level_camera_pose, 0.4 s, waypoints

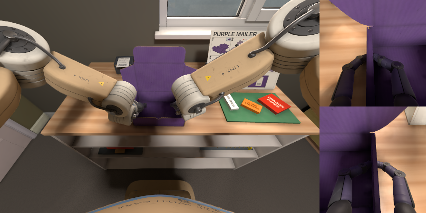R 108 439 376, 8 74 66, 100 -2 -10, 2, tips 0 -8 140, 0 11 141. L -112 453 395, 2 67 74, 100 0 -3, 4, tips 0 7 145, 0 -13 147. Base. Head 0 50. Camera 473, 0 77 64, 100 0 0
R527610344508574566600498490002t500500500i500500500 L472613349502567574600500497004t500500500i500500500 B500500500 E500500

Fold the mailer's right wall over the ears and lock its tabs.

R528613345504575566600500493000t500514494i500468482 L472614349502563578600500497000t500488494i500525488 E499500
